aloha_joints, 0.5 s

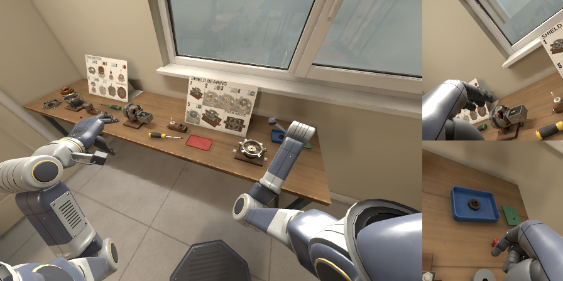R joints -15 33 49 103 -31 -86 11, 480 -409 112, 6 6 -100, 57 -82 -1, 36, tips 15 12 124, 15 82 125, 7 44 74, -10 40 66, -21 39 60. L joints 46 27 -21 127 34 -82 -7, 497 282 285, 54 -5 -84, -83 8 -55, 96, tips 15 12 123, 21 -106 124, 4 -106 125, -13 -107 122, -28 -104 102. Torso joints 581. Base. Camera 112 -11 640, 66 -9 -74, -14 -99 0
[0.794, 0.479, -0.367, 2.209, 0.586, -1.425, -0.125, 1.00, 0.015, 0.012, 0.123, 0.021, -0.106, 0.124, 0.004, -0.106, 0.125, -0.013, -0.107, 0.122, -0.028, -0.104, 0.102, -0.257, 0.581, 0.847, 1.795, -0.543, -1.504, 0.193, 0.38, 0.015, 0.012, 0.124, 0.015, 0.082, 0.125, 0.007, 0.044, 0.074, -0.010, 0.040, 0.066, -0.021, 0.039, 0.060, 0.581, 0.000, 0.000, 0.000]

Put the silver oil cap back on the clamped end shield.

[0.794, 0.478, -0.367, 2.209, 0.586, -1.424, -0.126, 1.00, 0.015, 0.012, 0.123, 0.021, -0.106, 0.124, 0.004, -0.106, 0.125, -0.013, -0.107, 0.122, -0.028, -0.104, 0.102, -0.220, 0.520, 0.885, 1.719, -0.590, -1.401, 0.225, 0.38, 0.015, 0.011, 0.124, 0.015, 0.082, 0.126, 0.007, 0.044, 0.074, -0.010, 0.040, 0.066, -0.021, 0.039, 0.060, 0.581, 0.000, 0.000, 0.000]
